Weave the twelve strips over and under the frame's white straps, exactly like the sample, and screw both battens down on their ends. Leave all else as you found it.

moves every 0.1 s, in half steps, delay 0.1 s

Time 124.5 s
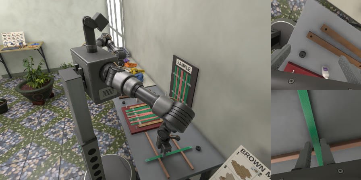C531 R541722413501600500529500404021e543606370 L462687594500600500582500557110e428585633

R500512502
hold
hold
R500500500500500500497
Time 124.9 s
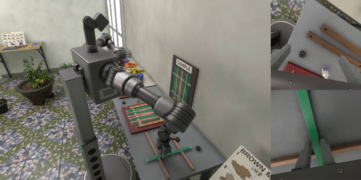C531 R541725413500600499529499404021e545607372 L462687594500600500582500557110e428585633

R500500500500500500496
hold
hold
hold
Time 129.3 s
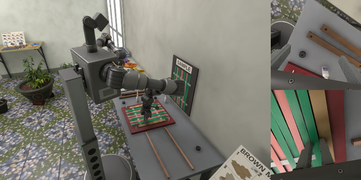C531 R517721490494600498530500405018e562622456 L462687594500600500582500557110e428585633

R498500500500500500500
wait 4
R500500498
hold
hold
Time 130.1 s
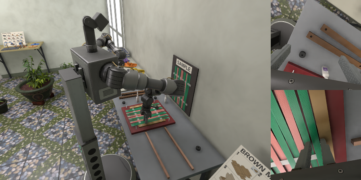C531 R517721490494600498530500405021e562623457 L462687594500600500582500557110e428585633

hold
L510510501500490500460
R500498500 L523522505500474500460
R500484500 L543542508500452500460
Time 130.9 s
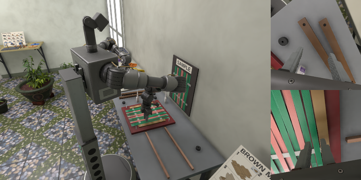C531 R518713489496600498539500408021e564617458 L476701597499600500540500592051e437595630

R538472463503410496500 L577560515500414498500
R543490456505396497500 L567548512500426498500
R542500458505398497500e513484439 L551540509502442500500
R533504466502416498500 L529534506502468500500
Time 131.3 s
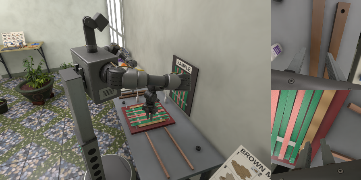C531 R526708481499600499587500450021e567610450 L491713600500600500483500599045e447606624

R523502477502440498500 L512530504500488498500
R512500490502468498500 L500518502
R503500496
R498500500500498500500
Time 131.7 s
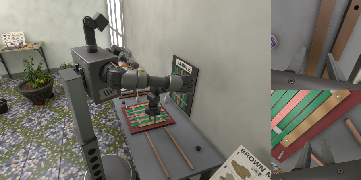C531 R530708477500600500599500484021e569608441 L493718601500600500474500596045e450612622

L500500500
hold
L500502500
L500508500
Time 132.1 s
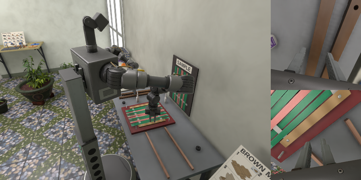C531 R530708477500600500599500484021e569608441 L493718601500600500474500597045e449612622

L500518500
L502528500
L502532500
L500530498
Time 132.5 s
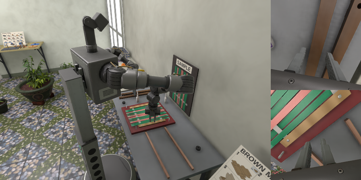C531 R530708477500600500599500484021e569608441 L494723601500600500474500597045e450614621

L500522500
L500514500
hold
hold
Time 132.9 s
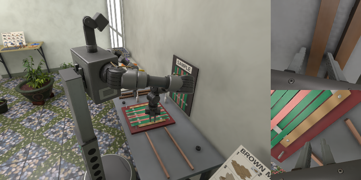C531 R530708477500600500599500484021e569608441 L494727601500600500474500597045e451618619

L500498500500500500472
hold
hold
hold
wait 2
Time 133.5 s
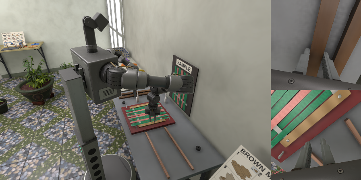C531 R530708477500600500599500484021e569608441 L494727601500600500474500597027e451618619

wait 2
L500482500
L498462500e499470510
L492438497e493452517
L479426489500504500500
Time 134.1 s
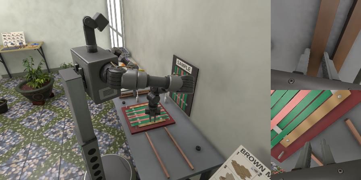C531 R530708477500600500599500484021e569608441 L493722601500600500474500597027e450612621

L455434477500508500500
L428452465500514502500
L402474454500518502500
L386486447500520500500e452494521
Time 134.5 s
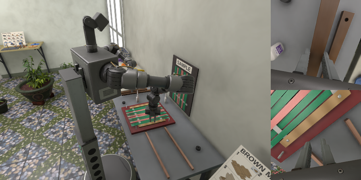C531 R530708477500600500599500484021e569608441 L485710596500600500479500598027e444606626

L379492442500520500500
L381492441500522502500
L397494433500522502500
L418496424500522502500
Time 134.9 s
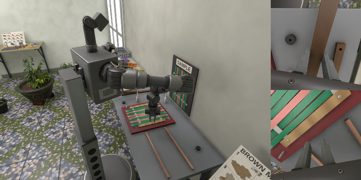C531 R530708477500600500599500484021e569608441 L461708585501600501494499600027e434607630

L453498408500522502500e574530464
L489500393500522502500e623532435
L519500380500522502500e653532403
L537500372500522502500e655530375
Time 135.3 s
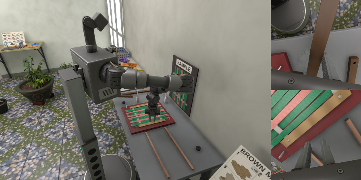C531 R529708477500600500599500484021e569608441 L450708564500600500512500599027e455615617

L541502370500522500500e643524359
L542502373500522500500e627506350
L545502385498520500500e601484359
L548500402498518500500
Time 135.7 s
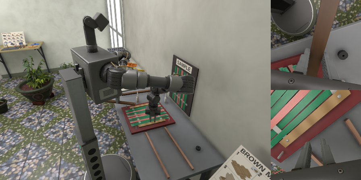C531 R530708477500600500599500484021e569608441 L458708541500600501525500597027e476618595

L544500432498514500500
L534500458500510500500
L521500483
hold
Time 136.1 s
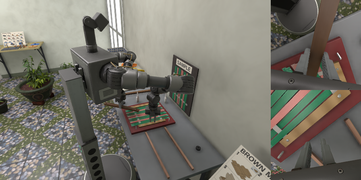C531 R530708477500600500599500484021e569608441 L466708526499600500535500594027e486615578

hold
hold
B500500499
B500500489
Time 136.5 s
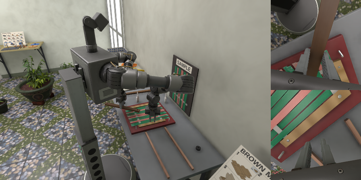C531 R530708477500600500599500484021e569608441 L467708525500600500536500593027e487615577

B500500471
B500500453
R501500494 B500500442
L501498494 B500500442
